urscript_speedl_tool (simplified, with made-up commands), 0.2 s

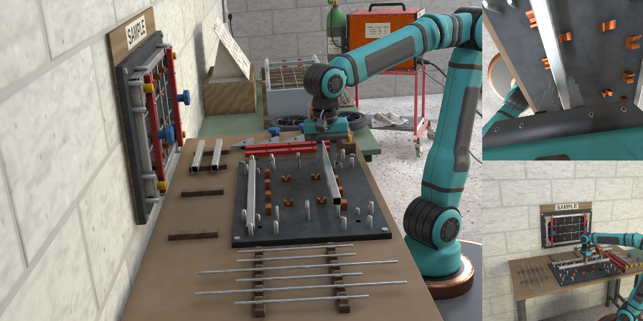R 181 567 1475, -1 100 0, -100 -1 3, 20. Camera 663, -3 34 94, 100 8 0

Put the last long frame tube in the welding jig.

speedl(in_tool([-0.030, -0.178, 0.045, 0.00, 0.00, 0.00]), a=5)
rq_move(255)
